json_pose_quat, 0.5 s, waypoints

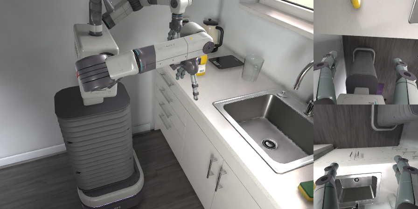R 355 -447 1186, 6 10 -99, -3 99 10, 126, tips 0 -75 146, 12 74 147, -12 74 147. L 490 -17 1180, 0 0 -100, 0 -100 0, 126, tips 0 75 145, 12 -74 147, -12 -74 147. Camera -73 -1208 1736, 28 75 -60, 94 -35 1
{"right": {"position": [0.355, -0.447, 1.186], "rotation": [0.029, -0.014, 0.998, 0.049], "gripper": 0.126, "thumb": [0.000, -0.075, 0.146], "index": [0.012, 0.074, 0.147], "middle": [-0.012, 0.074, 0.147]}, "left": {"position": [0.490, -0.017, 1.180], "rotation": [0.001, -1.000, 0.000, 0.001], "gripper": 0.126, "thumb": [0.000, 0.075, 0.145], "index": [0.012, -0.074, 0.147], "middle": [-0.012, -0.074, 0.147]}}

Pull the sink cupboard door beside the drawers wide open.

{"right": {"position": [0.438, -0.512, 0.989], "rotation": [0.054, -0.034, 0.995, 0.079]}, "left": {"position": [0.490, -0.017, 1.179], "rotation": [0.000, -1.000, 0.000, 0.001]}}
